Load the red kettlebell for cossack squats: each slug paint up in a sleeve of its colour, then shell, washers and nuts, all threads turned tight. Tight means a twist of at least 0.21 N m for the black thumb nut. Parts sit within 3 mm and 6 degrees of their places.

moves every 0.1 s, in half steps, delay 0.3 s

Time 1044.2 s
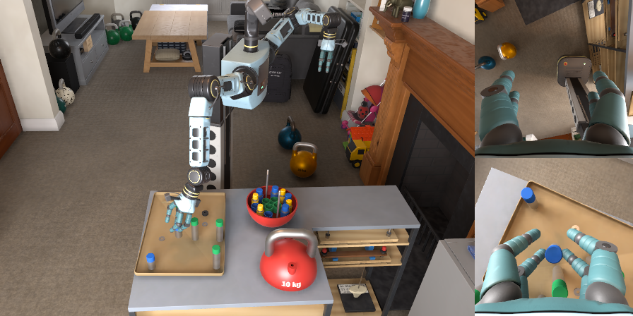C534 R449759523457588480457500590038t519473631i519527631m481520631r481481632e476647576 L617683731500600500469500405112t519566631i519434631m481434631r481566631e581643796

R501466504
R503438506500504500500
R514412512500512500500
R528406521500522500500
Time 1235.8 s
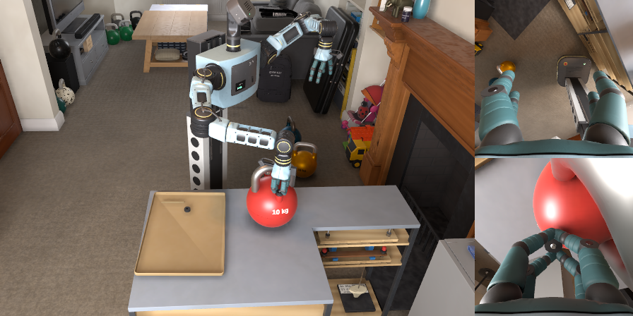C534 R547740549500600500538500593000t520497630i519505631m481507632r481500629e474678573 L605683697500600500440500420112t519566631i519434631m481434631r481566631e593643772

R498498502500528500500
R498498502500558500500
R498498502500580498500
R498498500500586498500r500529476
R496500501498566500500m500460469
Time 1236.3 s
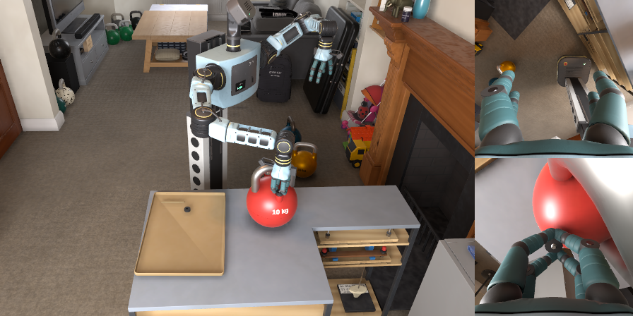C534 R547740549500600500541500591000t520497630i519506631m481508632r481501628e474678573 L605683697500600500440500420112t519566631i519434631m481434631r481566631e593643772

Rt499522485r500527477
R494500499500516500500m500458468r500526478
R494500499
hold
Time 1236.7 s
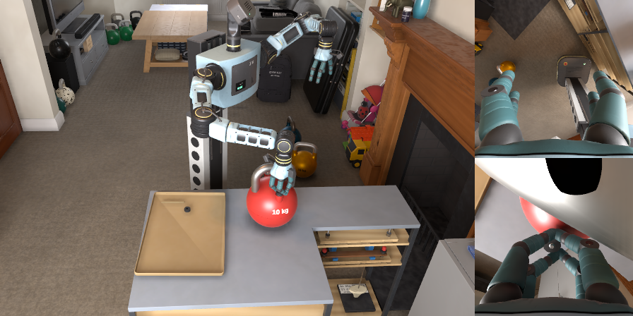C534 R547740550500600500577500564000t520499629i519505631m481511633r481504627e474679573 L606683698500600500440500420112t519566631i519434631m481434631r481566631e593643772

hold
R494498499t498520487i500467475m500461472r500523482
R494494499500498500500t499507495i500481488m500476486r500508494
R494494499500484500500t499493501i500501498m500496496r500488503
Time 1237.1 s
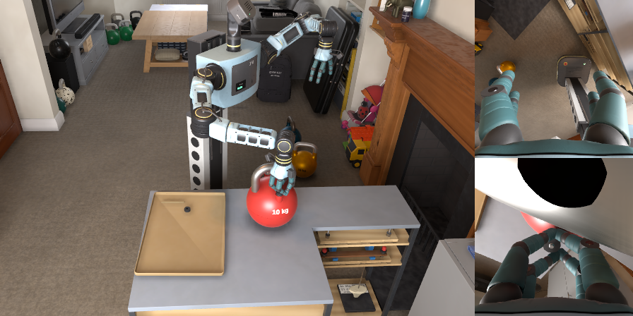C534 R547740550500600500579500561000t520498629i519506632m481511633r481504626e474679573 L606683698500600500440500420112t519566631i519434631m481434631r481566631e593643772

R494494499500464500500t499487502i500508500m500504498r500481505
R494496499500432500500t499489502i500508500r500482505
R492498500500404500500t499491501r500481505
R492502500500384502500t498495501r500481505
R494502499498374502500r500482504
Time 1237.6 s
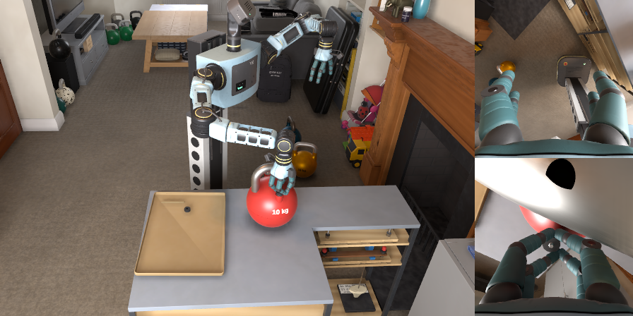C534 R548739550500600500575500567000t520492630i519508631m481512632r481501626e474679573 L606683697500600500440500420112t519566631i519434631m481434631r481566631e593643772

R498500500500372500500t499500500r500492502
R500498502500372500500t500502500r500502500e506490499
R500498502500372500500r500506499
R498498500500378500500
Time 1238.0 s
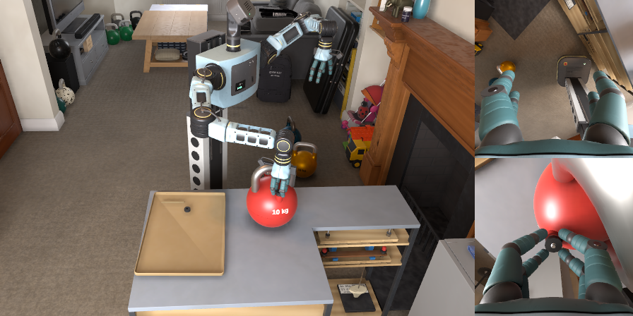C534 R546739549500600500527500596015t518483632i519515631m481515631r481482632e474679573 L605683697500600500439500420112t519566631i519434631m481434631r481566631e593643771

R498500500500410500500
R498502500
hold
hold
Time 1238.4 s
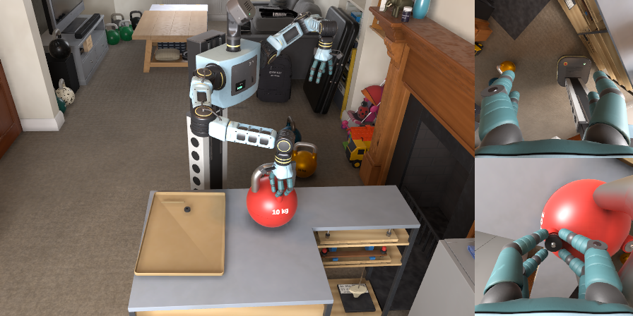C534 R547739549500600500458500591013t518485632i519515631m481515631r481483631e474677573 L605683697500600500440500420112t519566631i519434631m481434631r481566631e593643771

hold
hold
Rt500506500i500495500m500495500r500505500
hold
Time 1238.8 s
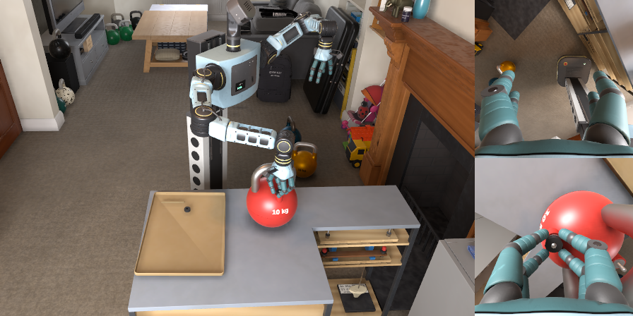C534 R547740549500600500439500579013t518485632i519515631m481515631r481484631e474677573 L605683697500600500440500420112t519566631i519434631m481434631r481566631e593643772

Rt500506500i500495500m500495500r500505500
Rt500506500i500495500m500495500r500505500
Rt500506499i500495500m500495500r500505500
Ri500494500m500495500r500505500
R498498502500504500500t500503499i500498499m500499499r500501499
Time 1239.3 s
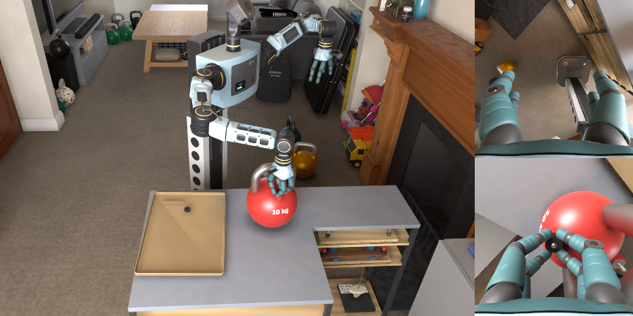C534 R547740549500600500439500579002t518491632i519510631m481510631r481490631e474677573 L605683697500600500440500420112t519566631i519434631m481434631r481566631e593643772

R498498502500528500500t500512494i500484492m500484492r500515492
R498498502500556498500t500520489i500473483m500473484r500526484
R498498502500580498500t500521488i500472482m500472483r500527483
R498498502500590500500
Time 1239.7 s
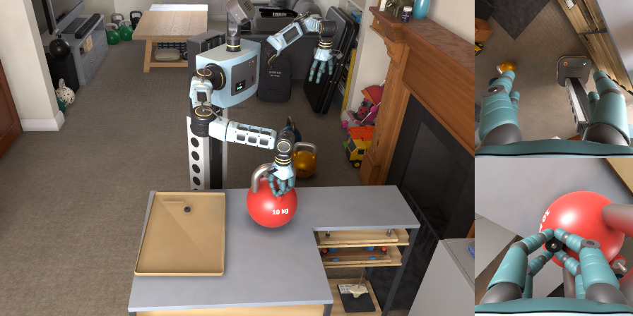C534 R547740549500600500442500581000t519494632i519507631m481507631r481493631e474677573 L605683697500600500440500420112t519566631i519434631m481434631r481566631e593643772

R498498502500594500500t500522486i500471479m500470479r500527481
R498498502500596500500t499524485i500468477m500467476r500530478
R498498502500596500500t499527482i500466473m500464472r500532474
R498498500500590500500
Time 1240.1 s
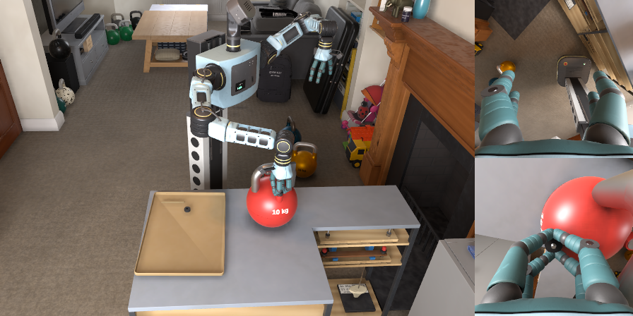C534 R547740549500600500484500599000t519495631i519504630m481506631r481497629e474678573 L605683697500600500440500420112t519566631i519434631m481434631r481566631e593643772

R498498500500566500500t499525484i500468474r500532475
Rr500529477
Rt499526483i500469475
hold
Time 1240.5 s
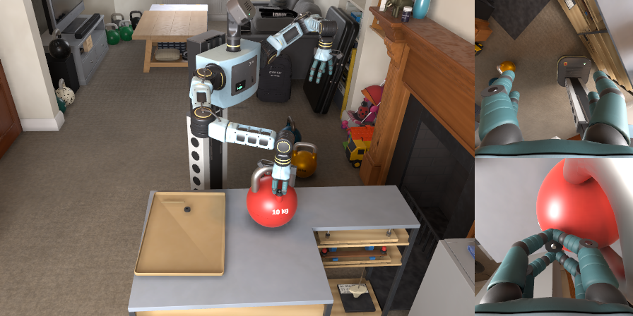C534 R547740549500600500532500595000t519496631i519502629m481506631r481500627e474678573 L605683697500600500440500420112t519566631i519434631m481434631r481566631e593643772

R498496502500502500500
hold
R498496502500518500500
R498496502500544500500r500526479
R498496502500570500500
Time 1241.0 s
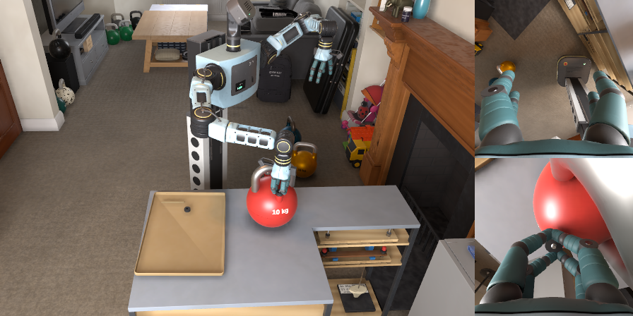C534 R547740549500600500538500593000t519494631i519502629m481508632r481500627e474678573 L605683697500600500440500420112t519566631i519434631m481434631r481566631e593643772

R501498504500586500500
R500498502500578500500m500461470
R500498502500554500500t500530481i500472477
Rr500523481
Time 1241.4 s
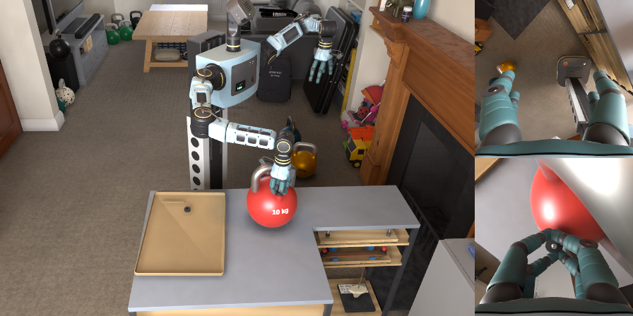C534 R547740549500600500553500585000t519493632i519501628m481509632r481503626e474679573 L605683697500600500440500420112t519566631i519434631m481434631r481566631e593643772

Rm500459469
hold
Rt499531480
Rt499530482i500474479m500459470r500522482
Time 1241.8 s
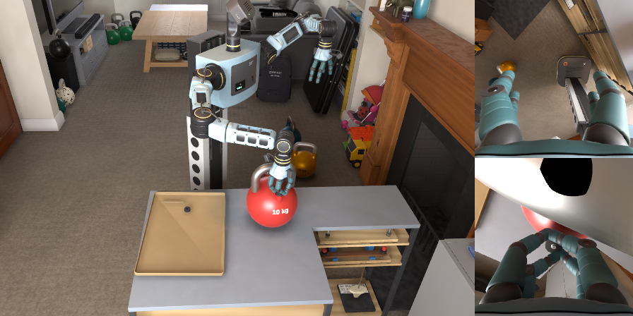C534 R547740549500600500578500563000t519491632i519498627m481511632r481505625e474679573 L605683697500600500440500420112t519566631i519434631m481434631r481566631e593643771

Rt499520488i500485488m500470481r500512491
Rt500500496i500508500m500494494r500488502
Rt500485499i500526504m500513499r500471506
Rt500484499i500532504m500515499r500466506
Ri500538506r500460507
Ri500535505r500462505
Ri500510501r500488501
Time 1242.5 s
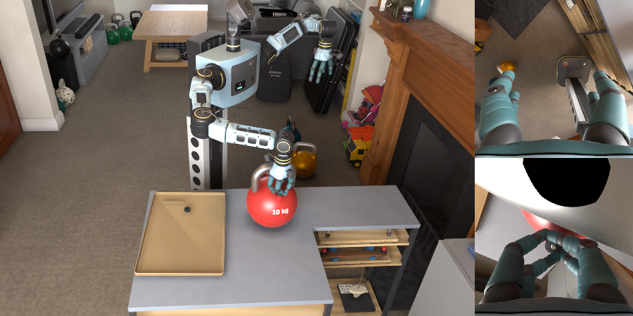C534 R547740549500600500579500562000t519486631i519498624m481512631r481503624e474679573 L605683697500600500440500420112t519566631i519434631m481434631r481566631e593643771

Ri500498500r500502500
Ri500493500r500509500
R498494502
R498472502
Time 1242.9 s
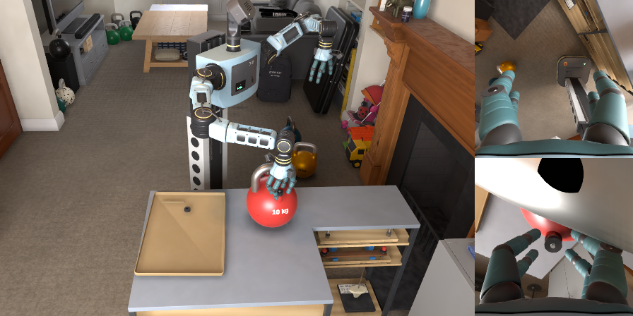C534 R547740549500600500579500561044t519473631i519534631m481527631r481464631e474679573 L606683697500600500440500420112t519566631i519434631m481434631r481566631e593643771

R498444500
R498414500
R496396501e501458496
R488386502500494500500e497456496
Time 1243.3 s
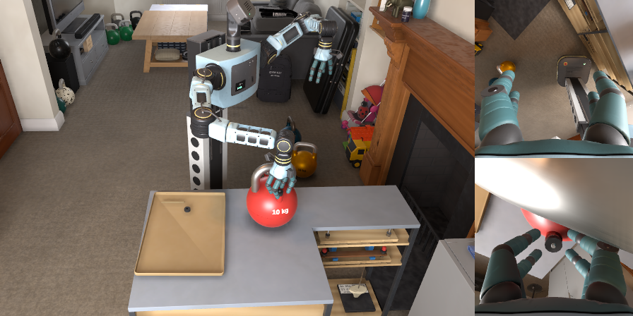C534 R547738549500600500579500561038t519473631i519528631m481527631r481473631e474678573 L605683697500600500440500420112t519566631i519434631m481434631r481566631e593643772

R474388501500486500500
R439418499500466500500
R406460496500446500500
R380508492500434500500
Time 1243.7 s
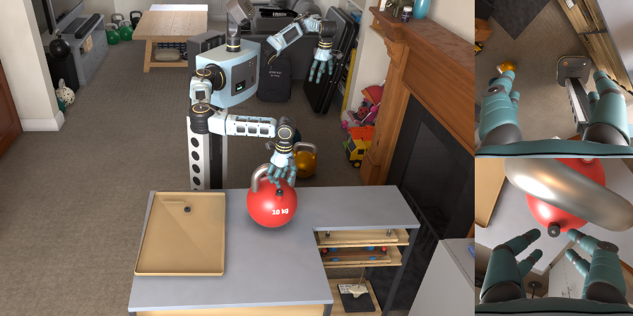C534 R546724549500600500579500561038t519473631i519527631m481527631r481473631e473673572 L605683697500600500440500420112t519566631i519434631m481434631r481566631e593643771

R372542490500428502500
R372564490500426502500
R374572491500426502500
R375574495500426502500
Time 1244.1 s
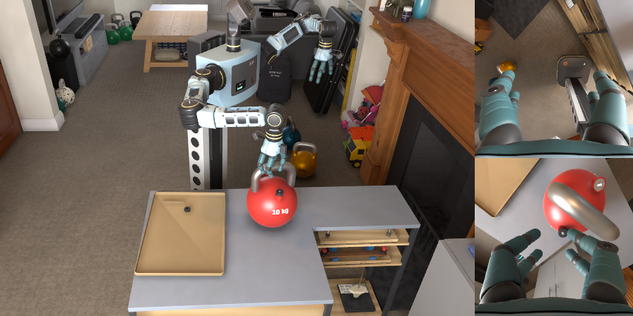C534 R535715549501600500562500578038t519473631i519527631m481527631r481473631e462670572 L605683697500600500440500420112t519566631i519434631m481434631r481566631e593643771

R376576499500426502500
R377576505500424500500
R380578511500422500500
R381578519500422500500
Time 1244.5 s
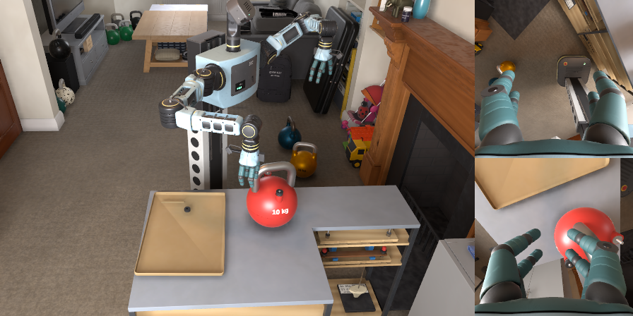C534 R515726547500600500526500597038t519473631i519527631m481527631r481473631e444671577 L605683697500600500440500420112t519566631i519434631m481434631r481566631e593643771

R385578526500422502500
R388578534500422502500
R394578541500422500500
R397576548500422500500e451478550
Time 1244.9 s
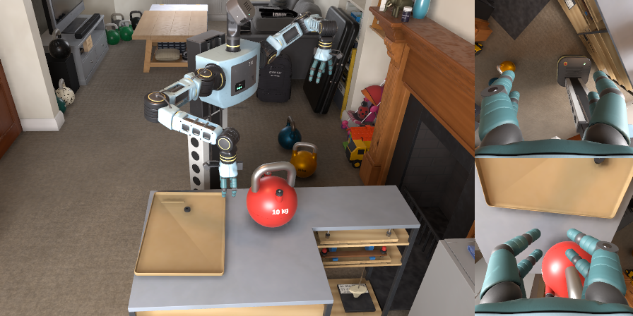C534 R495738548500600500484500599038t519473631i519527631m481527631r481473631e429669585 L605683697500600500440500420112t519566631i519434631m481434631r481566631e593643771

R401576556500424500500
R403576559500424500500
R406576561500424500500
R408576562500424500500
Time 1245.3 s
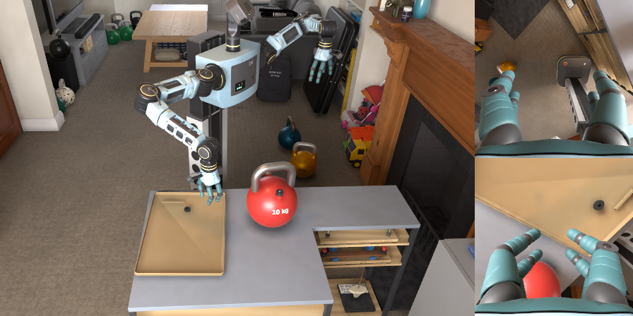C534 R476753554500600500439500580038t519473631i519527631m481527631r481473631e418664595 L605683697500600500440500420112t519566631i519434631m481434631r481566631e593643771

R410574562500428500500
R427570553500442500500
R448562538500458500500e502504498
R470546522500476500500e501510496
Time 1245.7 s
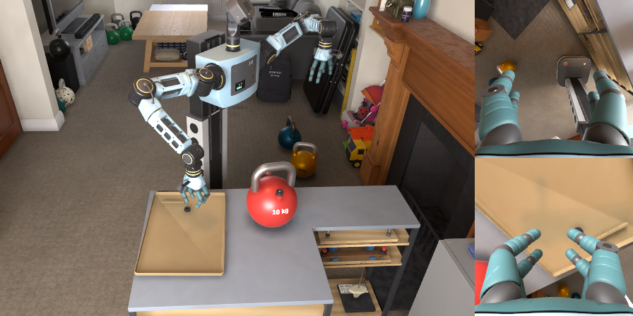C534 R463764563500600500415500552038t519473631i519527631m481527631r481473631e415661599 L605683697500600500440500420112t519566631i519434631m481434631r481566631e593643771

R486528511e501510496
R494514503e505506493
R498506502e503502495
hold
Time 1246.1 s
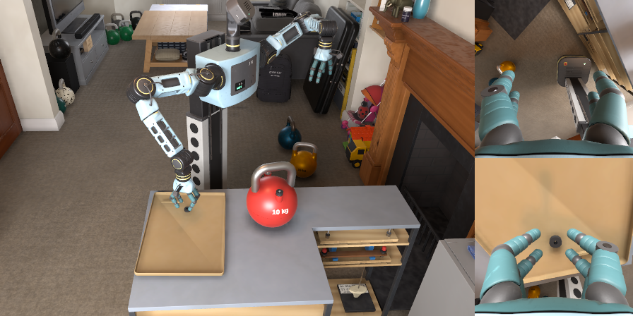C534 R453775570500600500404500527038t519473631i519527631m481527631r481473631e415661600 L605683697500600500440500420112t519566631i519434631m481434631r481566631e593643771

hold
hold
R500512502
R503526504
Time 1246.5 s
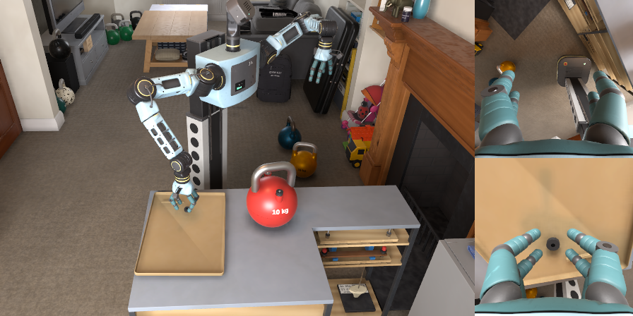C534 R452777570500600500403500525038t519473631i519527631m481527631r481473631e415661599 L605683697500600500440500420112t519566631i519434631m481434631r481566631e593643771

R503536504
R503536504
R501528504
R500520502
hold
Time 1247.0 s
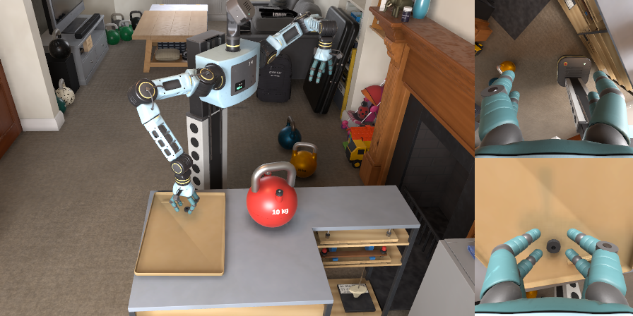C534 R453780570500600500403500526038t519473631i519527631m481527631r481473631e417663597 L605683697500600500440500420112t519566631i519434631m481434631r481566631e593643771

hold
hold
hold
Rm500490500r500509500
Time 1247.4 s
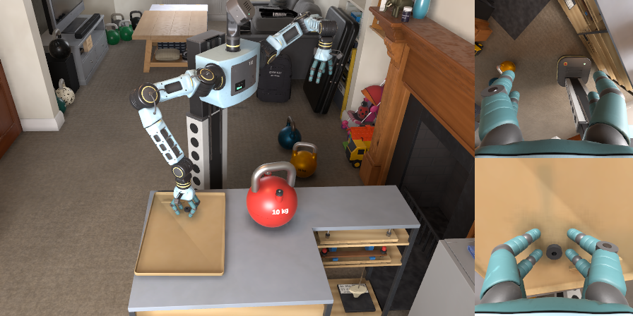C534 R453784570500600500403500525038t519473631i519527631m481527631r481473631e419665595 L605683697500600500440500420112t519566631i519434631m481434631r481566631e593643771

hold
Rr500509500
hold
Rm500495499r500506500
Rm500492498r500508499
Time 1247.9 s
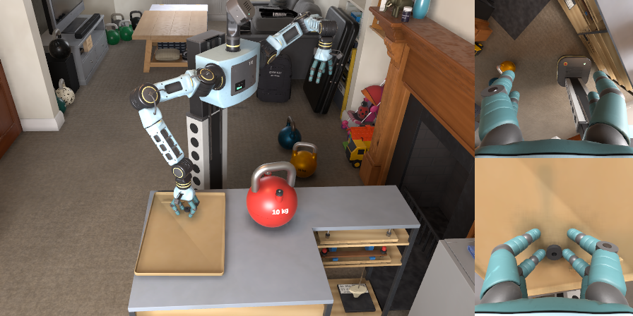C534 R453784570500600500403500525038t519473631i519527631m481520631r481480631e419665595 L605683697500600500440500420112t519566631i519434631m481434631r481566631e593643771

Rm500490497r500511498
Rm500488496r500512497
Rm500486495r500513496
Rm500485495r500514495
hold
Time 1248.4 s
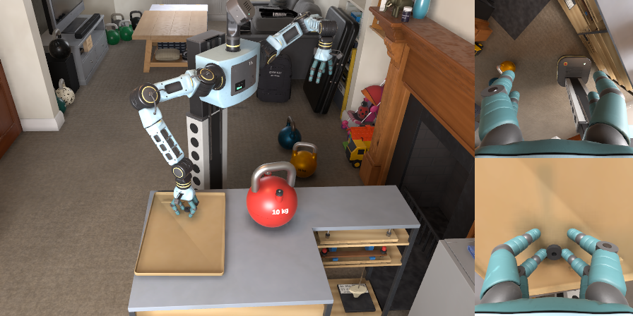C534 R453784570500600500403500525038t519473631i519527631m481519632r481482632e419665595 L605683697500600500440500420112t519566631i519434631m481434631r481566631e593643771

hold
R509478502500506500500
R521456504500518500500
R551434509500538500500
R578422514500558500500
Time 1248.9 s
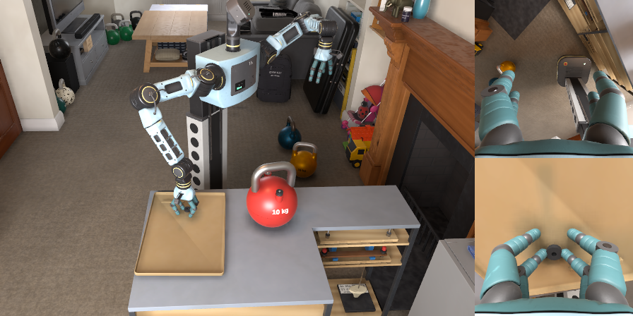C534 R453784570500600500403500526038t519473631i519527631m481519632r481482632e419665595 L605683697500600500440500420112t519566631i519434631m481434631r481566631e593643771

R599418518500572500500
R610416522500578500500e500510498
R612416523500582500500e508518488
R612416523500582500500e518526478
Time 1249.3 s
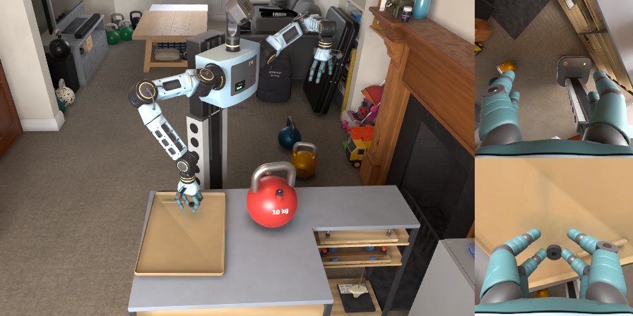C534 R459776571500600500409500541038t519473631i519527631m481519632r481482632e417663597 L605683697500600500440500420112t519566631i519434631m481434631r481566631e593643771

R615416525500582500500
R615416525500582500500
R617416527500582500500
R617416527500582500500
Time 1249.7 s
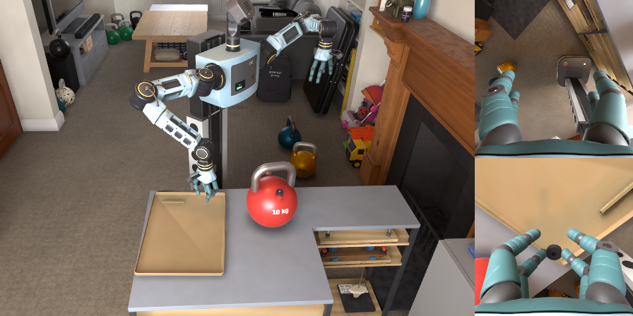C534 R479761575500600500440500580038t519473631i519527631m481519632r481482632e418666595 L605683697500600500440500420112t519566631i519434631m481434631r481566631e593643771

R619416528500582500500
R619416528500580498500
R621416528500580498500
R621418528502578498500
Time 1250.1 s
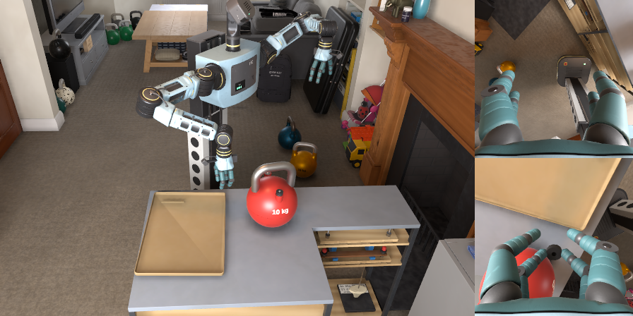C534 R498747579499600500481500598038t519473631i519527631m481519632r481482632e427669586 L605683697500600500440500420112t519566631i519434631m481434631r481566631e593643771

R621418528502578498500
R617424527502576498500
R596448522500562500500
R570474517500546500500
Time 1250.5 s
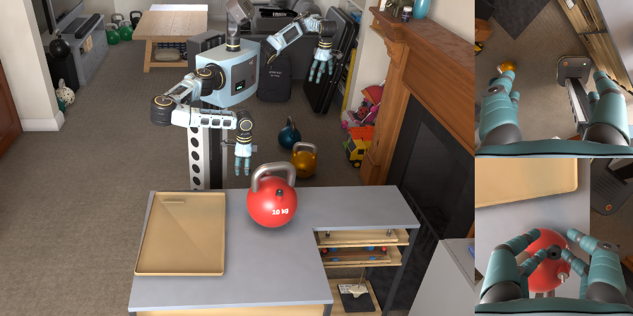C534 R517734583500600500524500597038t519473631i519527631m481519632r481482632e444672577 L605683697500600500440500420112t519566631i519434631m481434631r481566631e593643771

R540496509500528498500e547496491
R517504505500514498500
R502506502
R498504502
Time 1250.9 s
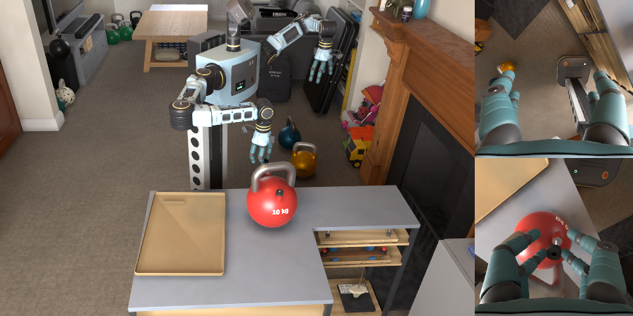C534 R533726586499600500555501584038t519473631i519527631m481519632r481482632e458672573 L606683697500600500440500420112t519566631i519434631m481434631r481566631e593643771

hold
hold
hold
R498500500
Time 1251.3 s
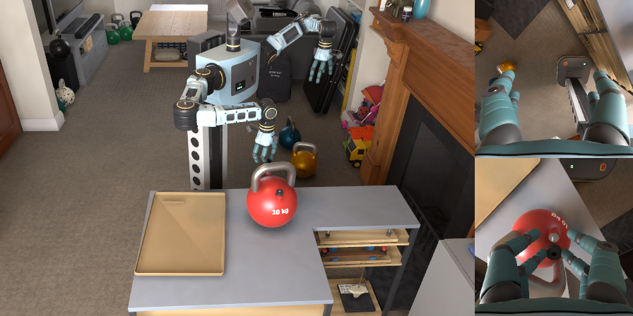C534 R534727586500600500558500581038t519473631i519527631m481519632r481482632e459671573 L605683697500600500440500420112t519566631i519434631m481434631r481566631e593643771

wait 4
R498508500
R500518500
R500528500
R500532500
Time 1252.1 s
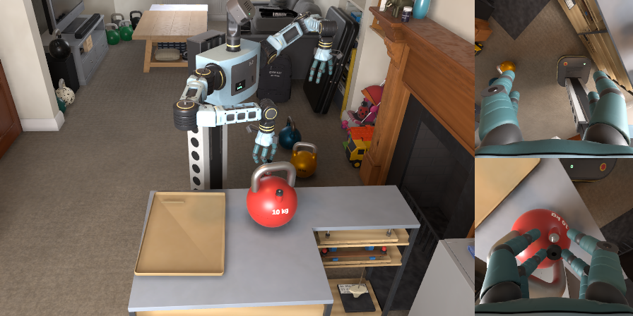C534 R534728586500600500558500581038t519473631i519527631m481519632r481482632e459671573 L605683697500600500440500420112t519566631i519434631m481434631r481566631e593643771

R498532500
R498528500
R498524500
R498520500
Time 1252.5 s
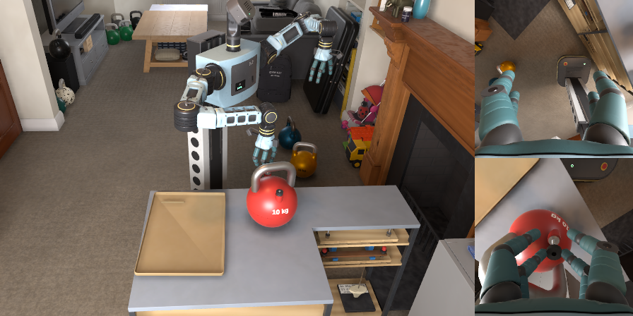C534 R534732586500600500558500581038t519473631i519527631m481519632r481482632e459673573 L605683697500600500440500420112t519566631i519434631m481434631r481566631e593643771

R498518500
R498516500
R498512502
hold
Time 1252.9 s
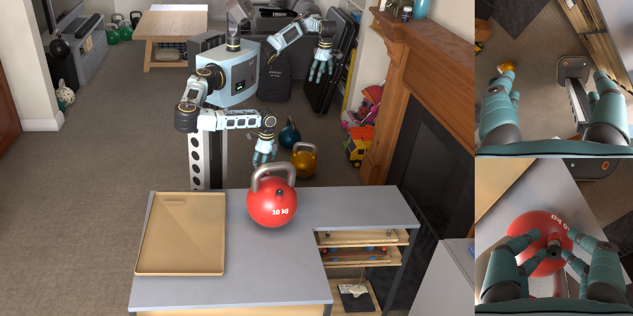C534 R534736586500600500558500581038t519473631i519527631m481519632r481482632e459674573 L605683697500600500440500420112t519566631i519434631m481434631r481566631e593643771

hold
hold
Rm500499500r500501500
Rm500499500r500499500
Rm500501500
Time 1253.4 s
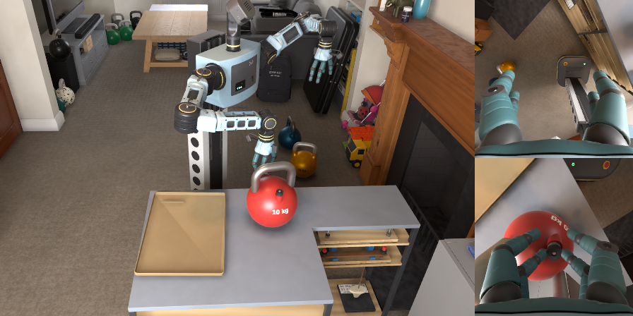C534 R534738586500600500558500581038t519473631i519527631m481520632r481481632e459675573 L605683697500600500440500420112t519566631i519434631m481434631r481566631e593643771

Rt500502500i500497500
R502500498
R511500492t500502500
R518500488
R522502486
R520502488
R511500492m500505499r500494499
hold
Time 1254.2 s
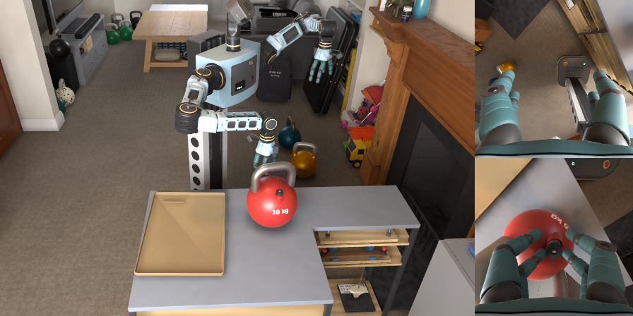C534 R536738585500600500558500581033t519475631i519525631m481521632r481480632e460675573 L605683697500600500440500420112t519566631i519434631m481434631r481566631e593643771

Ri500501500
hold
Rr500499500
Rt500505500i500495500m500494500r500505500
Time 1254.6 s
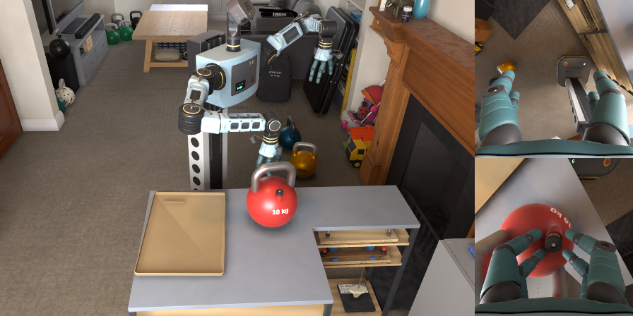C534 R538738583500600500558500581033t519475631i519524631m481524631r481476631e463675573 L605683697500600500440500420112t519566631i519434631m481434631r481566631e593643771

Rt500510500i500490500m500490500
R500496500t500504500m500493500r500505500
Rt500504500i500496500m500495500r500506500
R500496502500496500500t500503500i500497500m500497500r500505500
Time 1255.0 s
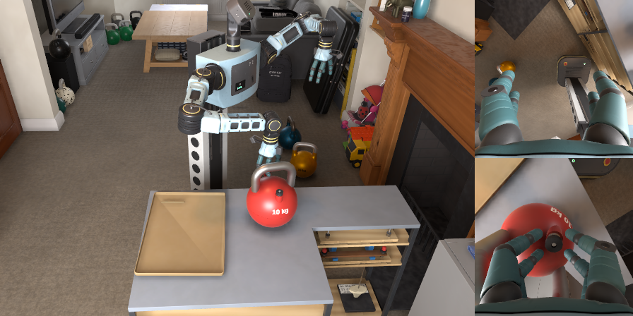C534 R538738583500600500558500581026t519479631i519522631m481521631r481478631e463675573 L605683697500600500440500420112t519566631i519434631m481434631r481566631e593643771

R498498502500484500500t500502499i500497499m500497499r500504499
R498500502500464500500t500509497i500485495m500485495r500514495
R498500500500428500500t500504499i500494498m500494498r500507498
R498500500500396500500t500509497i500487495m500486495r500515494
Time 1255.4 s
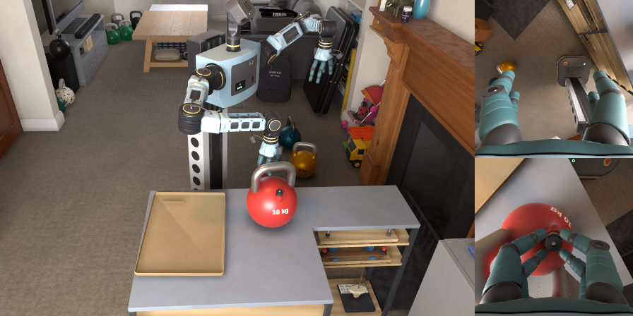C534 R538738583500600500557500582016t519484631i519516631m481516631r481483631e463675573 L605683697500600500440500420112t519566631i519434631m481434631r481566631e593643771

R498498500500374500500t500496502i500506502m500507502r500495502
R498500500500364500500i500508503m500508503e504492499
R498500500500362500500t500493503i500510504
R498500500500360500500i500505502
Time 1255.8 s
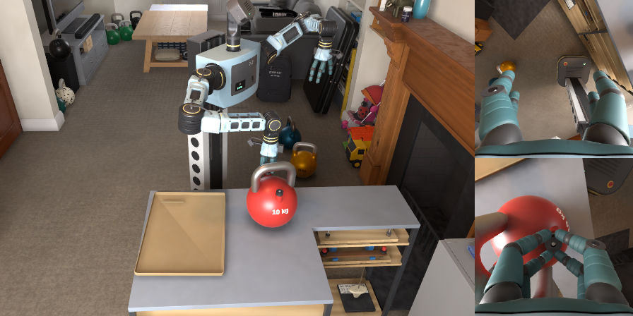C534 R538738583500600500512500599001t519491629i519508628m481507628r481493628e463675573 L605683697500600500440500420112t519566631i519434631m481434631r481566631e593643771

R498498500500360500500t500499500i500501500r500498501
R498498500500360500500
R498498500500360500500i500499499
R498500502500358500500i500499500
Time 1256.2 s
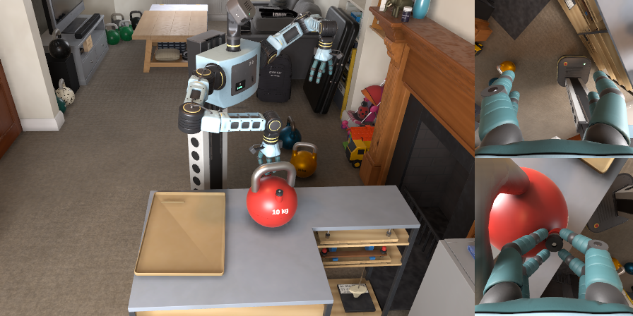C534 R538738583500600500447500585016t519484631i519516632m481515631r481486631e463674573 L605683697500600500440500420112t519566631i519434631m481434631r481566631e593643771

R498500502500358500500
R498500502500358500500e504494499
R498498500500360500500
R498498500500360498500
